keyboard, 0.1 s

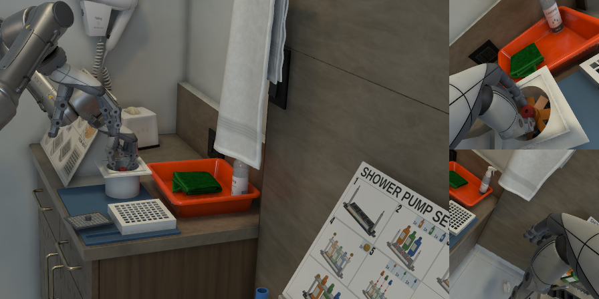R -266 456 1432, 0 100 0, 93 0 36, 104, tips 9 -10 133, 25 112 135, 7 113 135, -11 113 131. L -252 732 1959, -1 100 -1, -88 -1 -47, 11, tips 15 -32 134, 17 -71 135, 7 -47 71, -11 -45 63. Base. Camera 818, 2 32 95, 100 -6 0

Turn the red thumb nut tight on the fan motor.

L> w1 q12 z3
